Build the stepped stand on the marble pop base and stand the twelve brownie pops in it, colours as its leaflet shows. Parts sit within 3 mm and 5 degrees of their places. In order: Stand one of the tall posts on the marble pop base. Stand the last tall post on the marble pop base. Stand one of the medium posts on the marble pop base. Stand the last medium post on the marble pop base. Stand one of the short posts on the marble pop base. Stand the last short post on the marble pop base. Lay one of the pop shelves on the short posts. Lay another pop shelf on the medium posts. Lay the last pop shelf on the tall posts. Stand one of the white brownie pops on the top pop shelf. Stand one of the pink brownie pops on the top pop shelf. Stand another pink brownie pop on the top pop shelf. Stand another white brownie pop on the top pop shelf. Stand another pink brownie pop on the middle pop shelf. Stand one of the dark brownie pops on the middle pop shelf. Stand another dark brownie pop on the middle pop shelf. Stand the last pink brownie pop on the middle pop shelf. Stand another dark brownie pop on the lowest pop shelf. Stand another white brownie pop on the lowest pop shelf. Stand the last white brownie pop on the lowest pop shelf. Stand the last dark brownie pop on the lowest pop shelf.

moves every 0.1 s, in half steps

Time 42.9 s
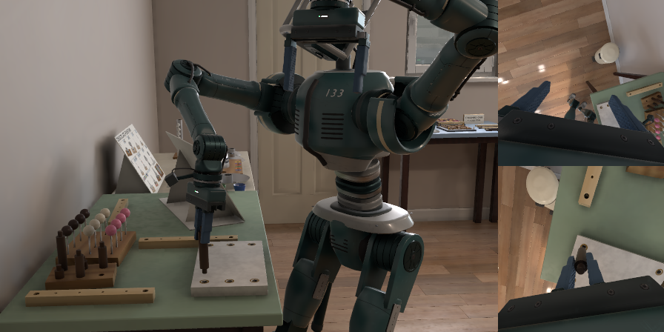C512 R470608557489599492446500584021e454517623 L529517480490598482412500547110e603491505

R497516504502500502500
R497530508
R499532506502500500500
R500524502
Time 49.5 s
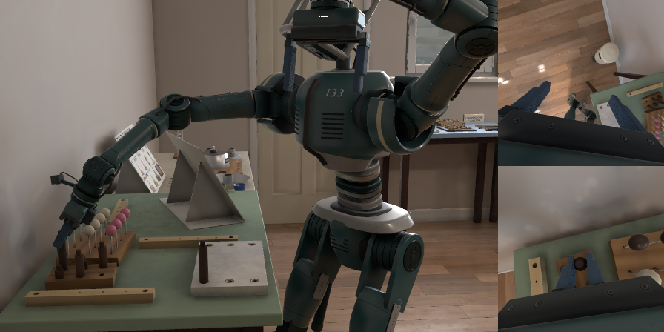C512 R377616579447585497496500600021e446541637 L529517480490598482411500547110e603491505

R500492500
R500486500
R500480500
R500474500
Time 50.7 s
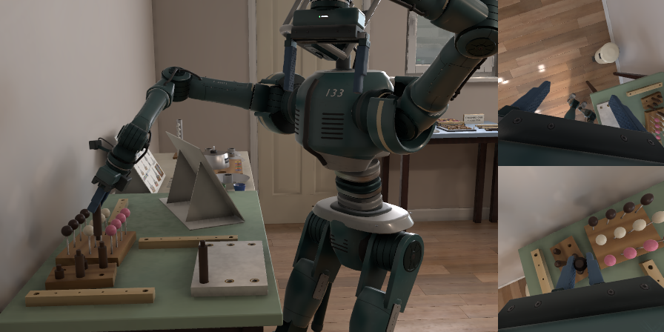C512 R401597591447585509518501598021e445522654 L529517480490598482411500547110e603491505

R605502550502532498500e504478521
R607504550502532498500
R609504550500532498500
R607506550500530500500
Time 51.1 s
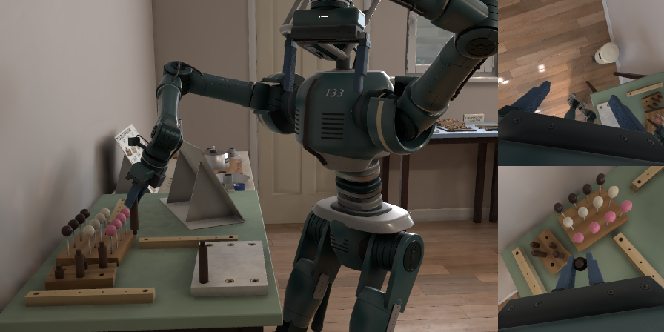C512 R423597602451585521539501592021e446518658 L529517480490598482411500547110e603491505

R607508548500530498500
R605508548500530498500e501498496
R605512548500530498500e499502492
R605516548500530498500e499506486
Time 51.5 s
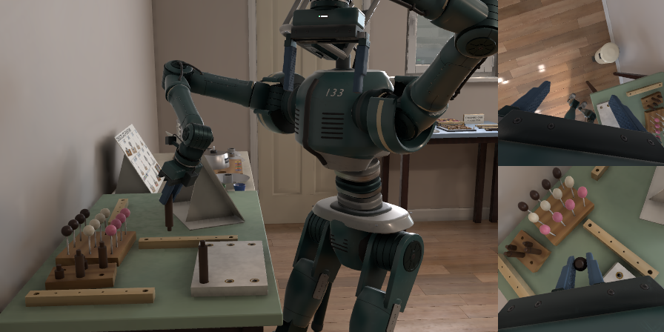C512 R445598612456585530558501582021e446518659 L529517480490598482412500547110e603491505

R598526544502528498500
R592534541502526498500
R575544534500522498500
R549548523500514500500
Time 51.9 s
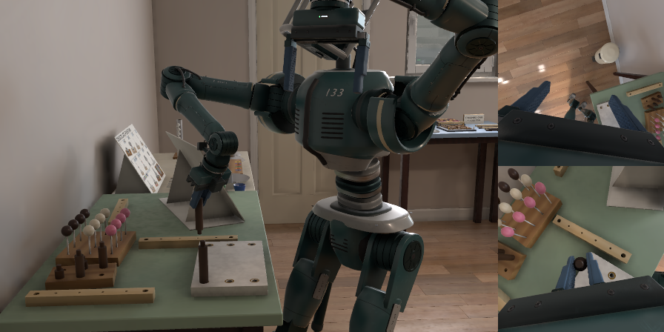C512 R463605621463585538571500570021e445523654 L529517480490598482411500547110e603491505

R524540513500508500500
R508520503
hold
hold
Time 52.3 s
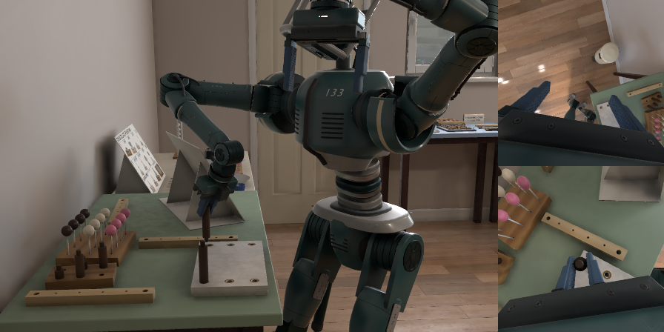C512 R466610622464585539574500567021e445526651 L529517480490598482411500547110e603491505

hold
R506504501500500498500
R512510502
R510514502502500498500
R504516501
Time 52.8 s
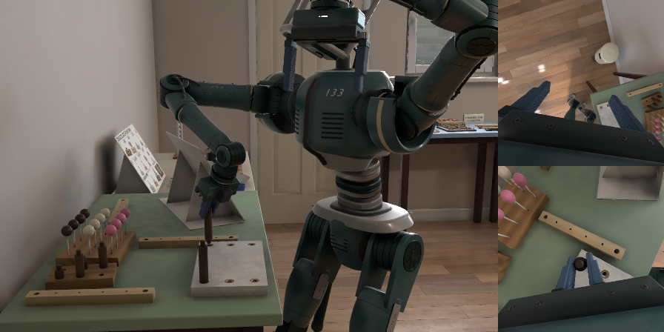C512 R468612622465585540574499567021e444528650 L529517480490598482411500547110e603491505

R500518498
R498520498
R498518498
R498516500
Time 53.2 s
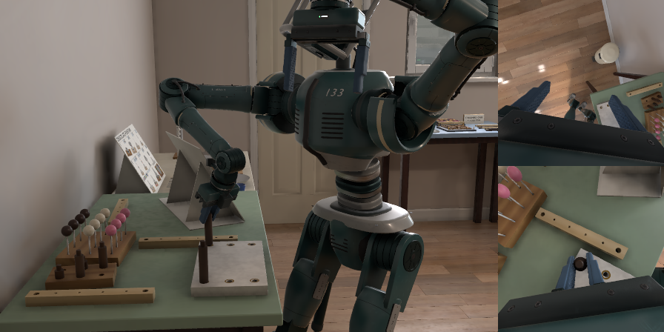C512 R467616622465585540574499567021e444530649 L529517480490598482411500547110e603491505

hold
hold
hold
R498504500498500500513
hold
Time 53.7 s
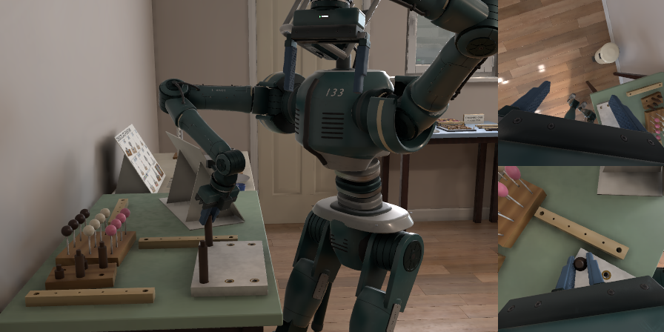C512 R467616622465585540574499567021e444531649 L529517480490598482411500547110e603491505

hold
hold
hold
hold
hold
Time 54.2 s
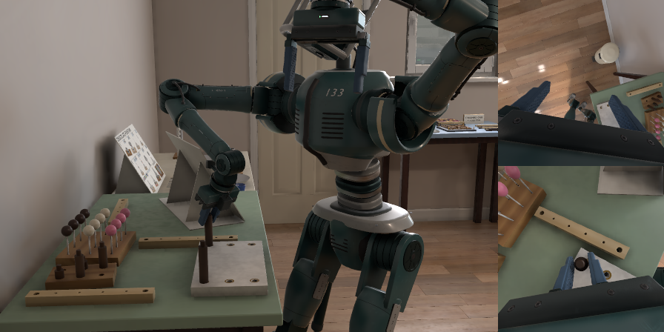C512 R467617622465585540574499567030e444531649 L529517480490598482411500547110e603491505

R500500500
hold
hold
R500498500
R500490500
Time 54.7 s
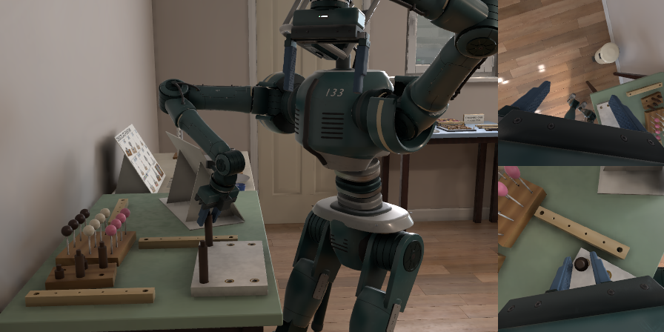C512 R467616622465585540574499567034e444531649 L529517480490598482411500547110e603491505

R500480500
R498456498e505466505
R497430495500498500500
R490410486500496500500
